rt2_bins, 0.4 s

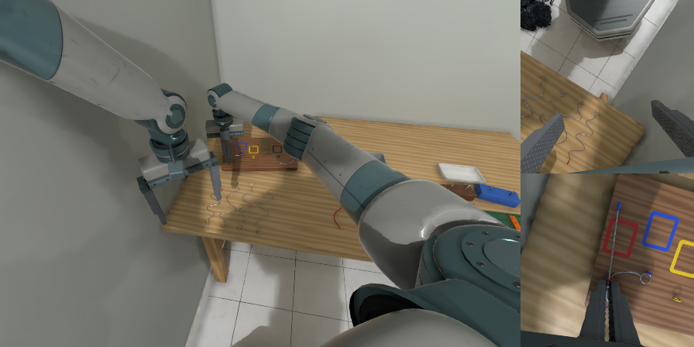R 791 -305 31, 0 0 -100, -41 -91 0, 5. L 515 -85 181, 0 0 -100, 0 100 0, 128. Camera 126 -45 640, 61 -37 -70, -52 -85 0

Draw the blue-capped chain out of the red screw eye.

0 124 131 129 128 128 128 255 128 128 128 128 128 128 0
